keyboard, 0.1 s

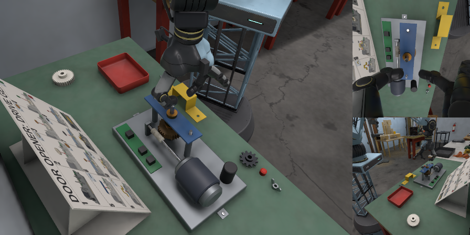R 46 480 489, 1 100 0, 79 0 62, 33, tips 0 -29 158, 30 122 159, 0 27 160, -30 125 157. Camera 676, 5 75 66, 100 -7 0

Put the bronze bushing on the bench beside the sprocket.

> a3 f12 w1 x1
